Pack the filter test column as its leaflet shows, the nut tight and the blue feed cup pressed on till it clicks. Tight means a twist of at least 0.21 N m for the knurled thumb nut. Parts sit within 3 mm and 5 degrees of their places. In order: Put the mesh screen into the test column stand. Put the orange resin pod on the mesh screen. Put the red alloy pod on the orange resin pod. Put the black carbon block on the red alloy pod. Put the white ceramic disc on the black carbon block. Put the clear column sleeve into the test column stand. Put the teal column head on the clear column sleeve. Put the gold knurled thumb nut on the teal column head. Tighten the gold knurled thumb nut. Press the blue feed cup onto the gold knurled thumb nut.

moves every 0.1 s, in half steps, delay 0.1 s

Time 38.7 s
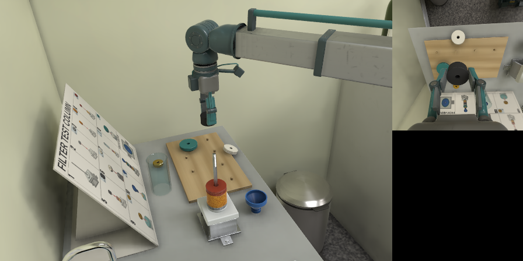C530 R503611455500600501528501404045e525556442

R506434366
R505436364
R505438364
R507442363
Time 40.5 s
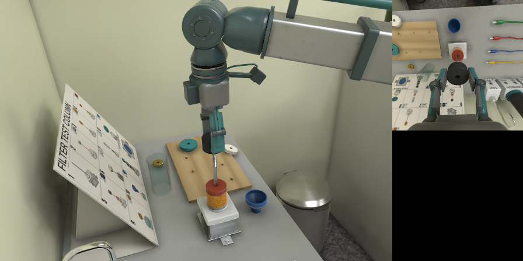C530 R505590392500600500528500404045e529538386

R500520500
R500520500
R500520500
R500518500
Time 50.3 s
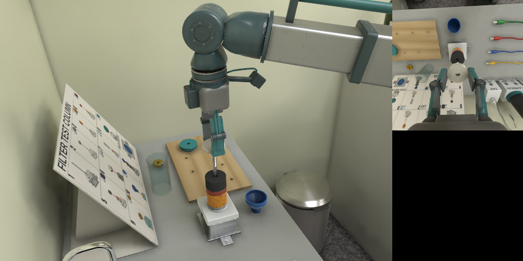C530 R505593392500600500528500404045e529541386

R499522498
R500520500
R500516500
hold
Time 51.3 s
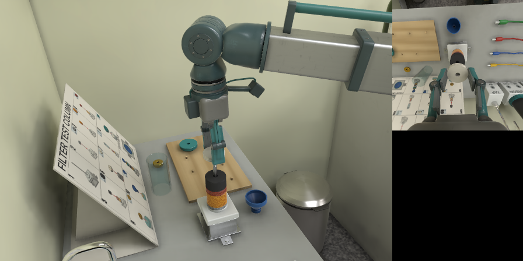C530 R505597392501600500528500404045e528544386

R500562500
R500566500
R500554500
R500540500
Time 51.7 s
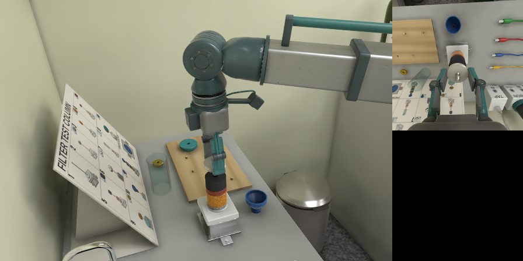C530 R505606392501600500528500404045e528553386

R500522500
R500510500500500500521
hold
hold
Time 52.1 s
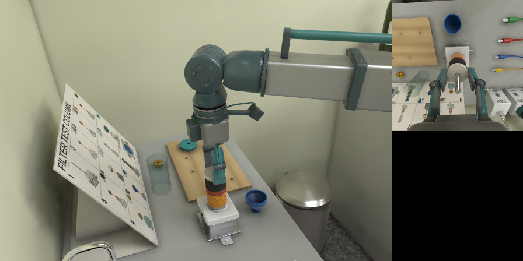C530 R505610392501600500528500404046e528555386

hold
hold
hold
hold
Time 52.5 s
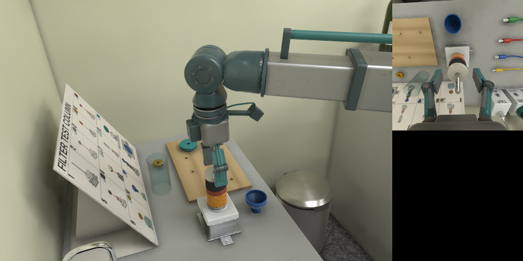C530 R505610392501600500528500404066e528555386

hold
R480490509
R458482521500500500503
R434480542
R421484558500500500506
R412490576
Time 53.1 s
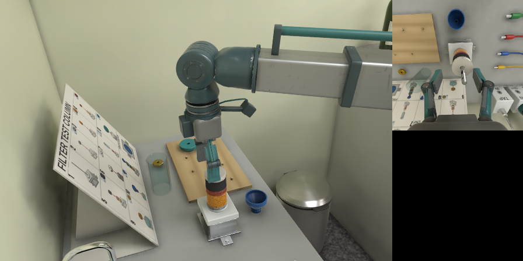C530 R498608395501600500528500404071e520553391

R407498587
R404506594
R405512595501500502504
R408520593
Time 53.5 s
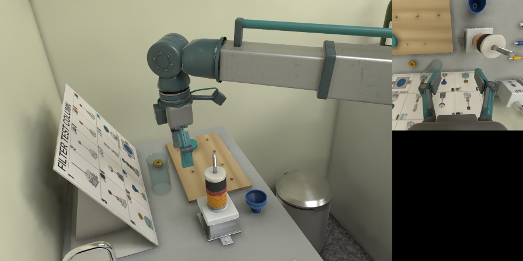C530 R484608409501600500528499404073e505553404

R415526589
R429530574
R446528553
R470518530
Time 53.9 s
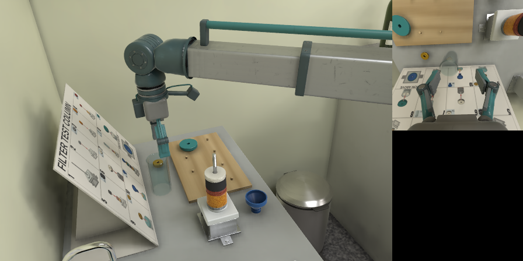C530 R470612423501600500528500404076e493556416

hold
hold
hold
hold
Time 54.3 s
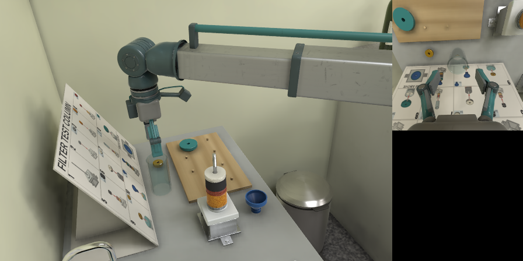C530 R468613425501600500528500404076e491557417

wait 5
R500522500498500501500
R500544500
R500564500
R500568500
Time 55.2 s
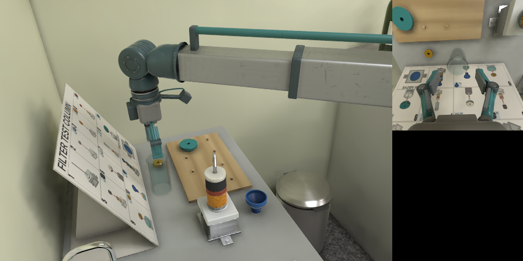C530 R468617425500600500528500404076e491562417

R500554500
R500538500
R500520500
hold
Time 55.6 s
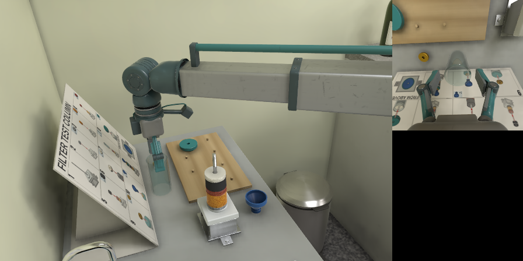C530 R468626426500600500528499404076e491569417

hold
R500502500500500500467
hold
hold
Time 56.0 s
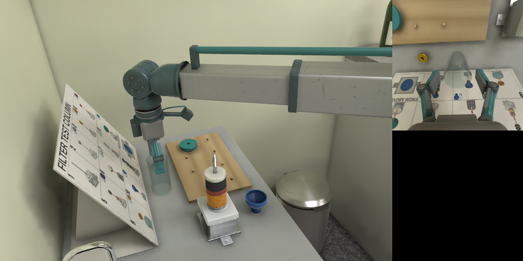C530 R468626425500600500528500404075e491569417

hold
hold
hold
hold
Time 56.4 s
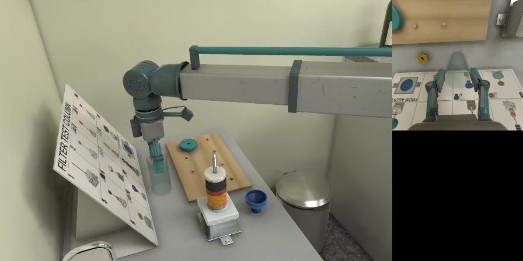C530 R468627425500600500528500404056e491569417

hold
R503472498
R507444493
R518404483
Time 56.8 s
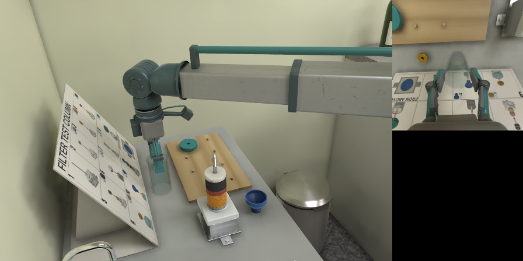C530 R468624425500600500528500404055e492566417

R530382473
R544370461
R554368454
R561372447
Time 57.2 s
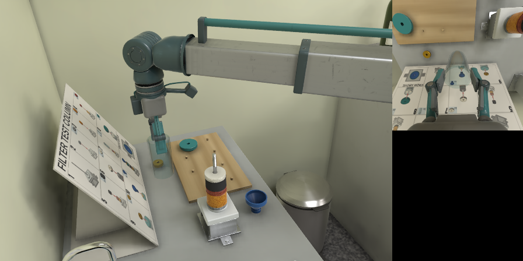C530 R474604420500600500528500404055e498549412

R566378441
R572384435
R577390431
R583398427
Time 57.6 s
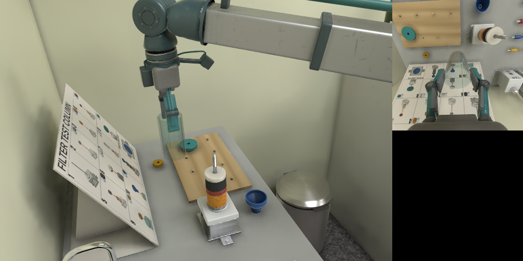C530 R485585410500600500528500404055e508532403

R587406425
R591426420
R588448419
R572478435
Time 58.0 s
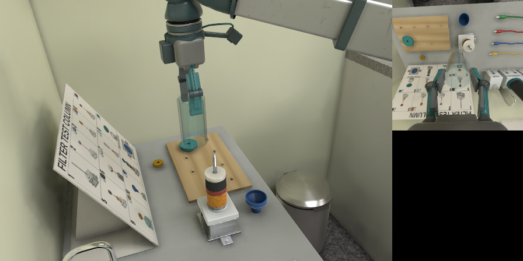C530 R499572397500600500528500404055e522521392

R548502456
R524512479
hold
hold
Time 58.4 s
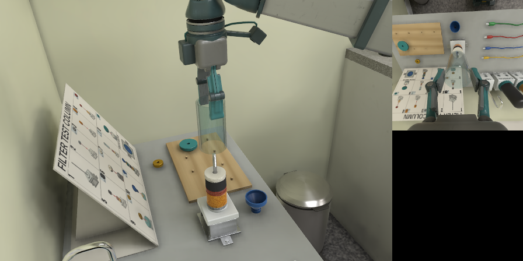C530 R505572392500600500528500404055e528522387

hold
hold
R500522500
R500544500
R500566500
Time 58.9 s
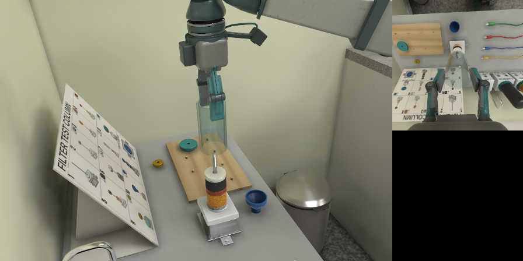C530 R505573392500600500528499404055e528524387

R500572500
R500566500
R500554500
R500538500501500502500
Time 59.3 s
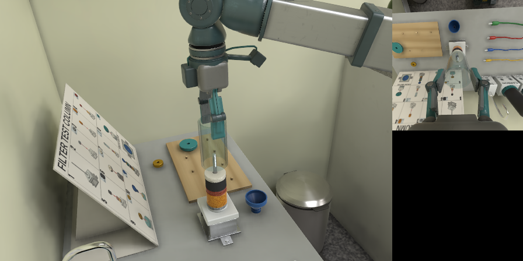C530 R505584392500600499528499404055e529534386

R500526500
R502514499
hold
hold
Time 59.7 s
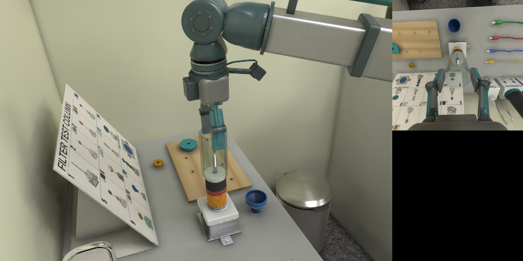C530 R505589392500600500528500404055e529537386

hold
R500520500
R500538500
R500556500
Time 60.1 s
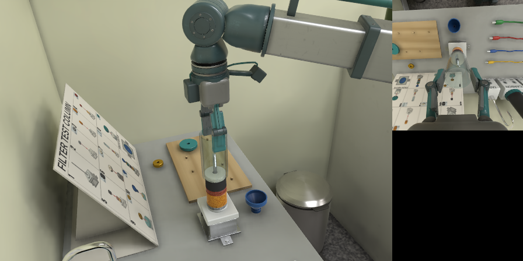C530 R505591391500600500528500404055e529539386

R500560500
R500560500
R500562500
R500562500
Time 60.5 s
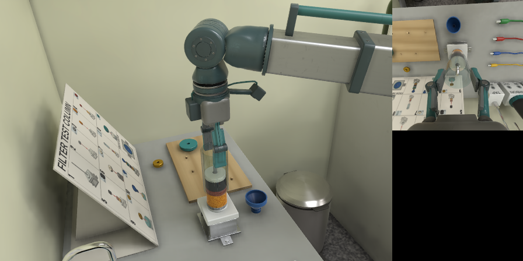C530 R505601391500600500528500404055e529547386

R500560500
R500550500
R500540500
R500524500
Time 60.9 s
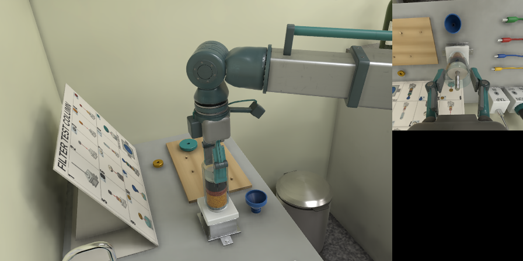C530 R505610391500600500528500404055e529555386

hold
hold
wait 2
R500500500500500500521
hold
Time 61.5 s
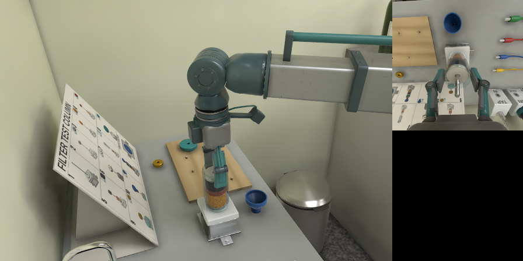C530 R505612391500600500528500404055e530556386

hold
hold
hold
hold
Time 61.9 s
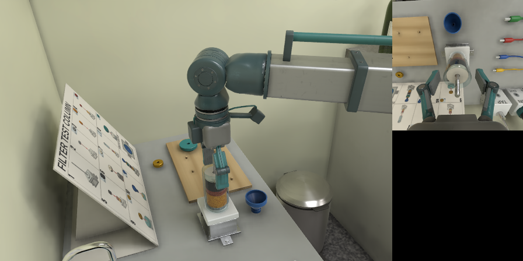C530 R505611391500600500528500404076e530556386

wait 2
R515484512
R529466526
R536456553
R532458580
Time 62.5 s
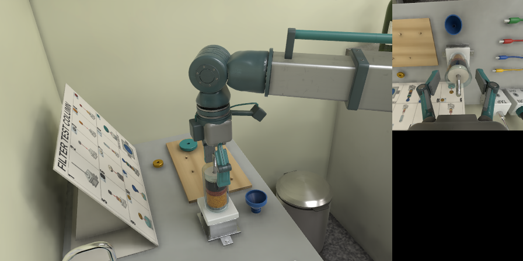C530 R507609394500600500528500404077e533553389

R513472605
R495488621
R477506631
R466518632
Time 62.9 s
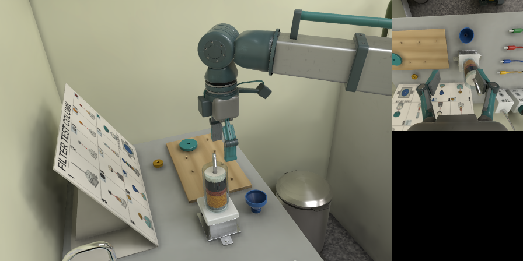C530 R510604410499600500528500404076e533550404

R459530629
R455536627
R451542624
R449546621
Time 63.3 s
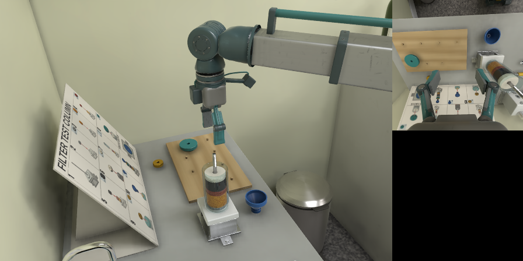C530 R503609431500600499528500404076e525554423

R447552618
R447556615
R445560612
R448566609
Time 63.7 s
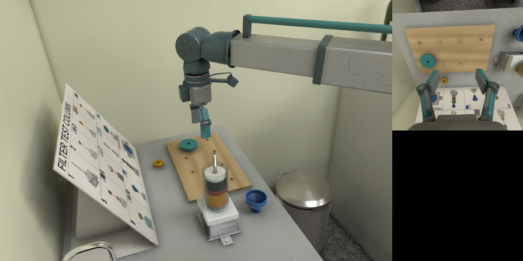C530 R495617450500600500528500404076e516562440

R451572603500500500503
R455576595
R465570574
R477556552
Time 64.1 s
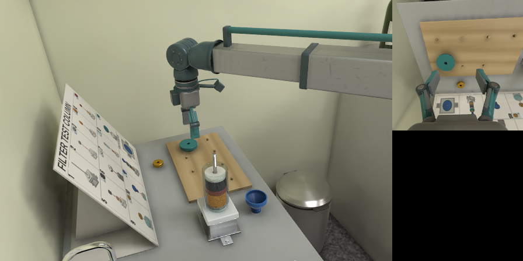C530 R487629466500600499528499404079e508572455

R488536529
hold
hold
hold
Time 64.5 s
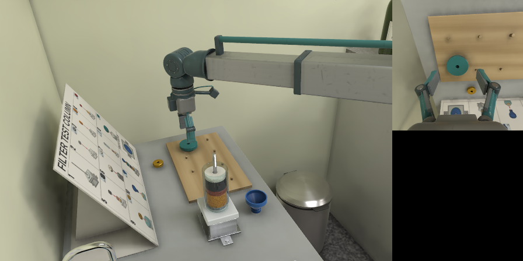C530 R485634471500600499528499404079e507576458

hold
R499528498
R499552498
R499560498
R500548500
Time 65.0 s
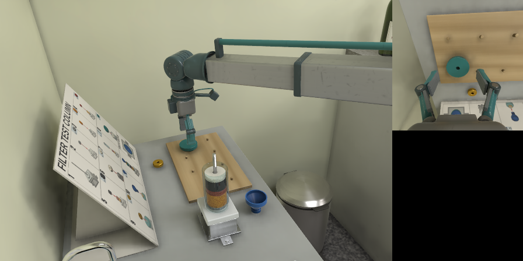C530 R485639471500600500528500404079e506581458

R500528500
hold
hold
R500500500502500499466
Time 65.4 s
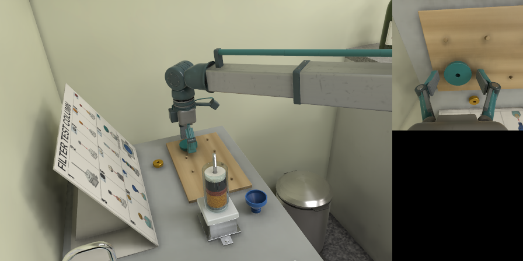C530 R485644471500600500528500404080e506585458

hold
hold
R500500500500500500500
hold
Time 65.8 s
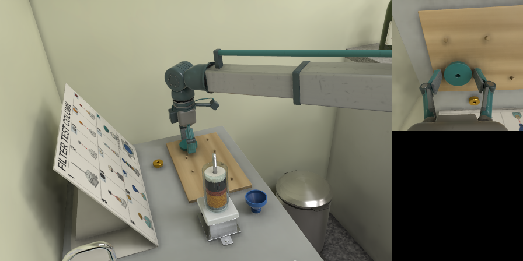C530 R485644471500600500528500404058e506585458

hold
hold
hold
R503476493
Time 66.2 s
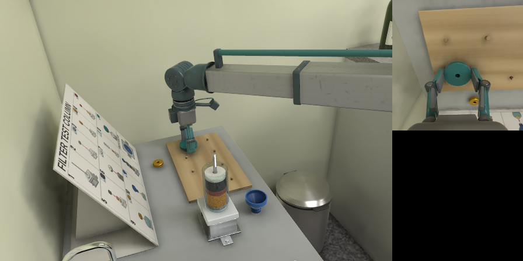C530 R485644471500600500528500404057e506584458

R505450482
R511418459
R517400436
R522394415
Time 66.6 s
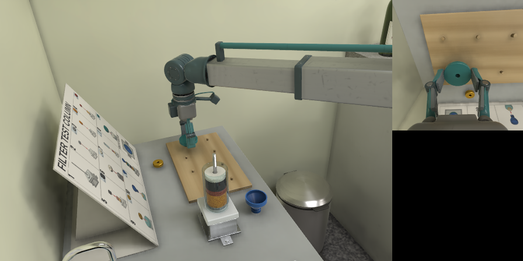C530 R486634466500600500528500404057e508575453

R526398403
R528404392
R528412387
R530416383
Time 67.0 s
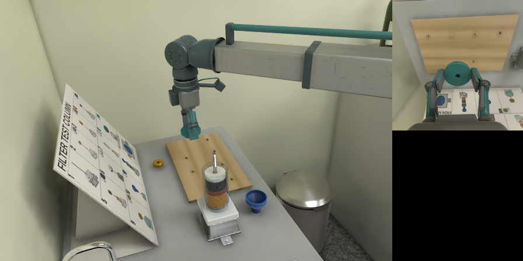C530 R491618450500600500528500404057e513561438

R531420381
R531424378
R532426375
R532432372
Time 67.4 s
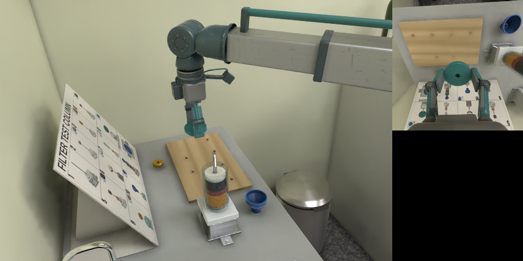C530 R495605430500600501528501404057e518550420

R532434372
R534440371
R534442371
R534452371
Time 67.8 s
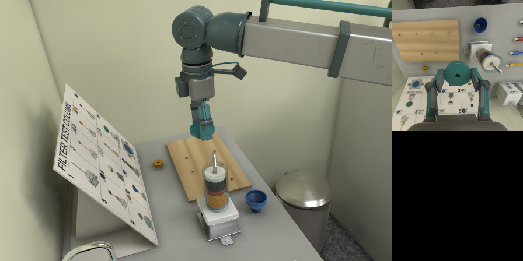C530 R500595410500600501528501404057e524542402

R531464381
R524486407
R515502439
R509510470
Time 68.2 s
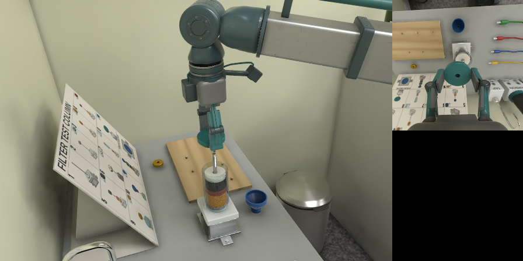C530 R504591393500600501528501404057e528538387

hold
hold
R499500498
hold
hold
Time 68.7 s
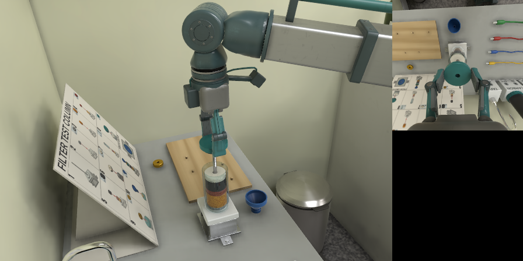C530 R505592392500600500528500404057e529539386

hold
R500508500
R500516500
R500522500
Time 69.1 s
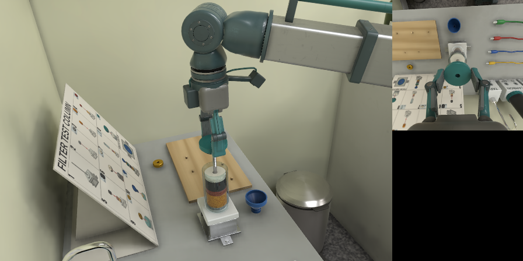C530 R505593391500600500528500404057e529540386

R500522500
R500520500
R501518502
hold
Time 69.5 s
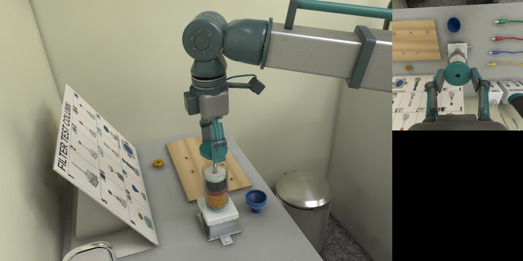C530 R505596392500600500528500404057e529543386

hold
hold
hold
R500526500
R500550500
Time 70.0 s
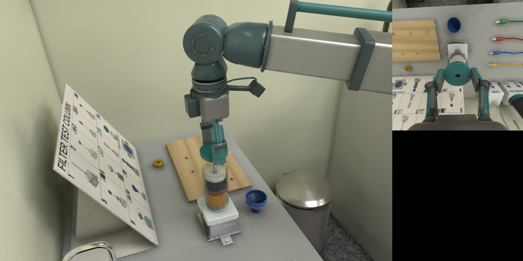C530 R505598392500600500528500404057e529544386

R499562498
R499552498
R502532499
hold
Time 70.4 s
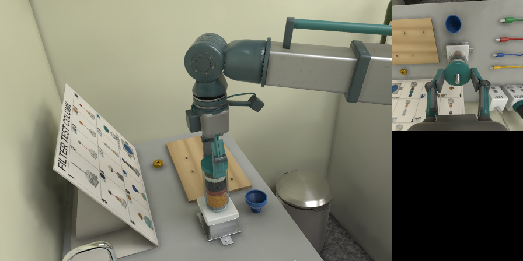C530 R505606392500600500528500404057e529551386

hold
R500500500
hold
hold
R500500500500500500521
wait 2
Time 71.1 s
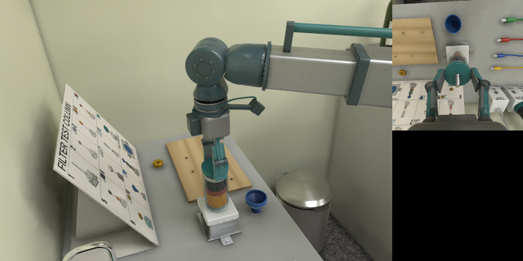C530 R505607392500600500528500404058e529552386

hold
hold
hold
hold
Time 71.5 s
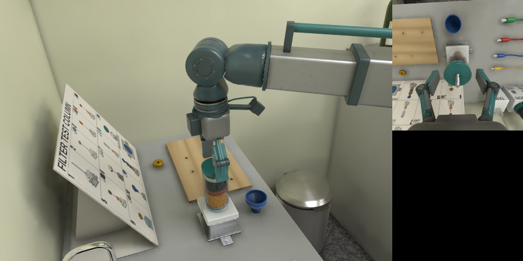C530 R505607392500600500528500404078e529552386

hold
R477482498
R453468502500498500495
R427464517500496500500
R413476539500494500492
R409500566
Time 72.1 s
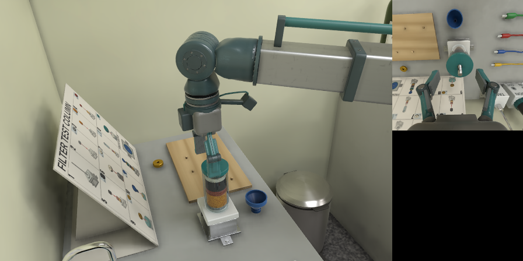C530 R498603393500600500530500404070e520548388

R412522588500494500497
R422544603500494500500
R431556609500494500496
R439564611500494500500
